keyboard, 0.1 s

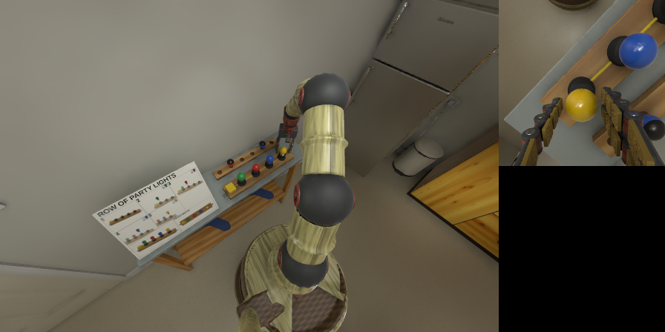R 199 815 673, -1 100 0, -99 -1 11, 55. Camera 923, 0 83 56, 100 0 0

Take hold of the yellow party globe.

> q11
